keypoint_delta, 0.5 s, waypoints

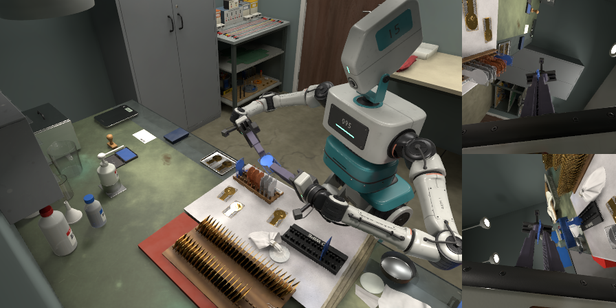R 93 696 923, 31 4 -95, 38 91 17, 16. L 131 697 836, -56 9 82, -39 -90 -17, 1. Base. Camera 942, -2 60 80, 100 3 0

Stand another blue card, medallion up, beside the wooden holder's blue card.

R512499474499500500499500500 L500500500502504501498496499 B500500500
